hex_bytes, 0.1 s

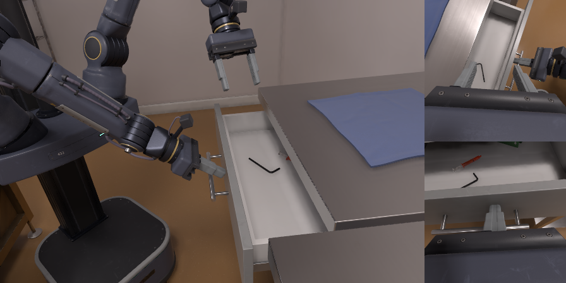R -14 451 589, 80 60 6, 8 0 -100, 0. L 51 258 684, 19 81 -55, -94 0 -33, 70. Camera 516, -4 52 85, 100 7 0

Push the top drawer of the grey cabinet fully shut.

88F8058E1802886805FFF8008008008008008005DC
